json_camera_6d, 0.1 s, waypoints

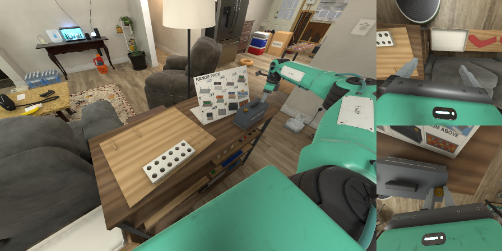R 483 -168 831, 0 70 71, 57 -58 58, 22. L -472 118 215, 0 71 71, -89 33 -33, 110. Base. Head -28 45. Camera 602, 0 -71 -71
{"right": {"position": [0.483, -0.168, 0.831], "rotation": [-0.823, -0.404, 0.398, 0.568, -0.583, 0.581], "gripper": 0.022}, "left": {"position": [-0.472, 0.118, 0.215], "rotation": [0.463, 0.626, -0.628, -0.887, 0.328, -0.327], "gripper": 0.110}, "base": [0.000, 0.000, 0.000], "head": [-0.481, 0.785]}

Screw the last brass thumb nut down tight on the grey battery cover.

{"right": {"position": [0.483, -0.170, 0.831], "rotation": [-0.282, -0.680, 0.677, 0.959, -0.199, 0.200], "gripper": 0.014}, "left": {"position": [-0.473, 0.118, 0.215], "rotation": [0.463, 0.627, -0.627, -0.887, 0.328, -0.326], "gripper": 0.110}, "base": [0.000, 0.001, 0.000], "head": [-0.479, 0.785]}
